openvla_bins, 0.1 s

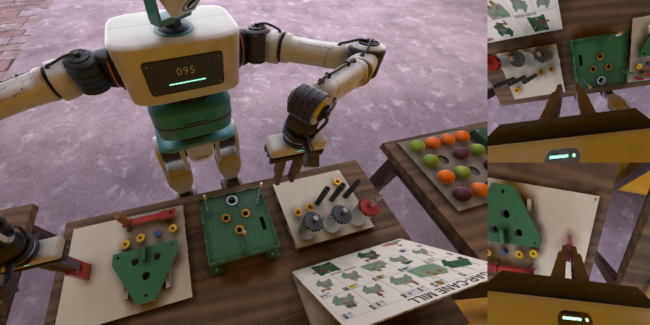R -492 297 618, -2 58 81, -97 20 -16, 11. L 114 44 611, -2 59 81, -97 19 -16, 32. Base. Camera 760, 2 -59 -81

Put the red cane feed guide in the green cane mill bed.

128 128 128 128 128 128 0 147 130 128 128 128 128 63 128 128 128
